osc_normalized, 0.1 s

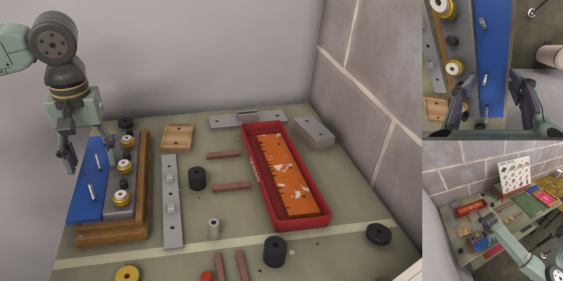R 739 23 63, 0 0 -100, -58 82 0, 66. Base. Camera 391 -442 484, 71 39 -59, 47 -88 -3

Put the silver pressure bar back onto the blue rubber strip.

[0.001, 0.000, 0.037, 0.000, 0.000, 0.000, -0.10, 0.000, 0.000, 0.000]
